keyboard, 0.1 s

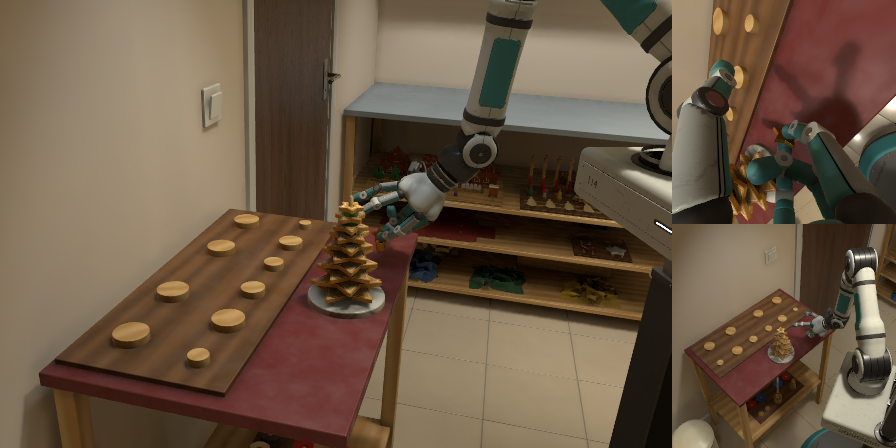R 111 501 1176, -65 75 8, 53 53 -66, 66, tips 0 -93 146, 8 -1 146, -12 -17 93, -4 8 146, -86 -28 147. Base. Camera 566, 1 38 92, 100 -4 0

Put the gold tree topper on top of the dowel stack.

> a1 r3 q1
